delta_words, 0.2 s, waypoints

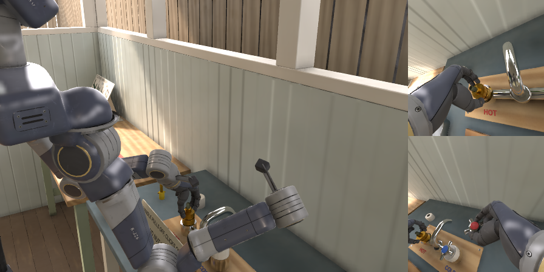R 160 520 823, -42 70 57, 80 0 59, 12, tips 14 27 124, 16 64 125, 6 45 62, -10 43 55, -22 42 51. L -52 645 1033, 0 100 1, -55 1 -83, 37, tips 14 -20 124, 24 -72 126, 5 -72 125, -10 -42 56, -22 -42 51. Base. Camera 740, 0 35 94, 100 0 0

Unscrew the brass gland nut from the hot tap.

R left 1 up 1 close 12t505538483i508461478m500500500r500500500l500500500 L left 1 down 1 near 1 cw 11 open 6t501503500i500496500m500496500r500500500l500500500 B500500500
